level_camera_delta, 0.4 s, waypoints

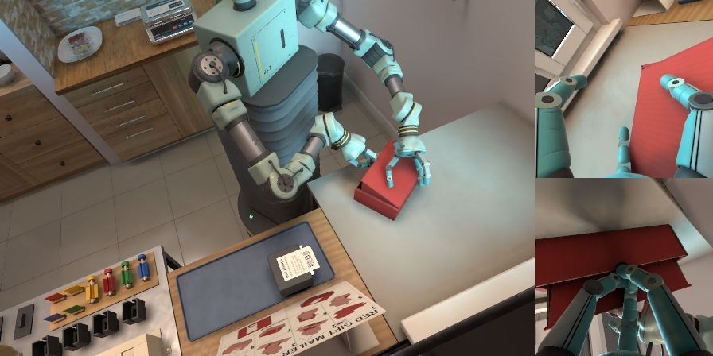R 234 928 659, 67 72 -18, 71 -55 44, 3, tips 0 1 144, 11 -10 146, 11 6 139. L 335 904 552, -4 48 -88, -98 16 13, 114, tips 0 65 147, 56 -33 147, -56 -32 146. Base. Camera 1802, -13 82 56, 99 16 0

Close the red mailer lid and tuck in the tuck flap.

R492490500500500500497t500496502i494511501m484498508 L500506501500500497501t500501501i500500500m499501500 B500500500
